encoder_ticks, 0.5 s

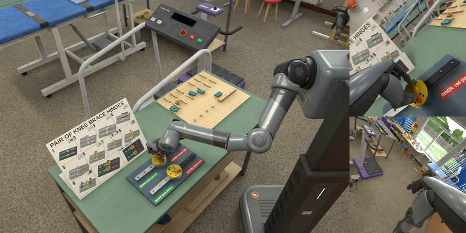R joints 86 79 -53 120 -102 99 -102, 471 -155 475, 0 -1 -100, 94 -34 0, 96, tips 17 -13 122, 29 106 123, 6 107 125, -18 107 121. L joints -46 26 59 85 70 -53 -31, 2 749 85, -1 0 -100, -73 -68 1, 12, tips 16 -25 123, 25 -63 125, 6 -44 66, -13 -41 58. Torso joints 770. Base. Camera -824 679 1142, 72 -1 -70, -1 -100 0
3027,2946,1447,3417,883,3176,883,96,17,-13,122,29,106,123,6,107,125,-18,107,121,1528,2343,2720,3010,2840,1441,1697,12,16,-25,123,25,-63,125,6,-44,66,-13,-41,58,770,0,0,2048

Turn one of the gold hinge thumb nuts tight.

3028,2946,1448,3417,884,3177,884,96,17,-13,122,29,106,124,6,107,125,-18,107,121,1610,2577,2726,2626,3119,1131,1017,0,20,-43,119,23,-46,119,6,-45,63,-13,-41,58,769,0,0,2048
